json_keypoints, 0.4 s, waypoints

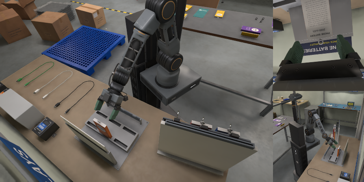R 119 -456 181, 30 -76 -58, 93 37 0, 86. Base. Camera 545 -506 786, -56 31 -77, 56 83 -7
{"arm": {"points": [82.0, -365.1, 250.2, 69.2, -475.8, 180.9, 168.0, -436.4, 181.2]}, "base": [0.0, 0.0, 0.000]}

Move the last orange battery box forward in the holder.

{"arm": {"points": [100.2, -407.7, 227.7, 87.4, -518.5, 158.4, 186.2, -479.1, 158.7]}, "base": [-0.2, 0.0, -0.001]}
